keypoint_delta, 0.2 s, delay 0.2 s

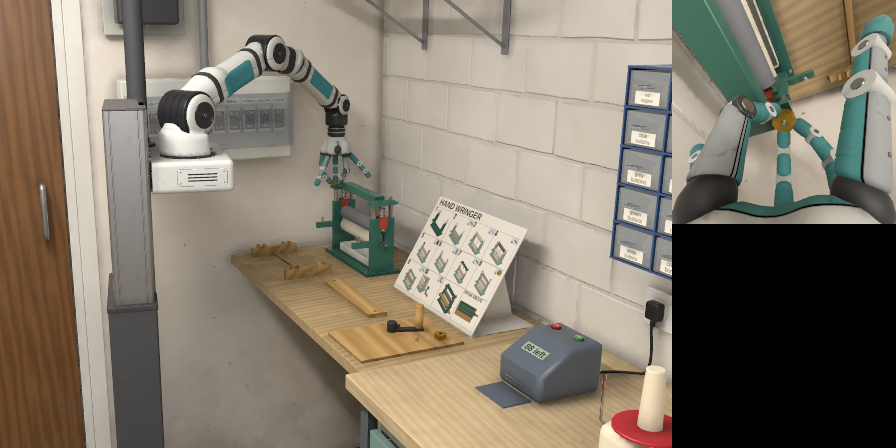R 3 509 2594, 0 100 0, -63 0 78, 23, tips 0 -19 145, 106 -34 135, 12 16 146, -12 16 146, -110 -36 132. Base. Camera 1598, 0 25 97, 100 -1 0

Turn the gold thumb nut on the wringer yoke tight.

R500499499470500507529500496t500515491i494502504m490488492r509488492l510503507 B500500500
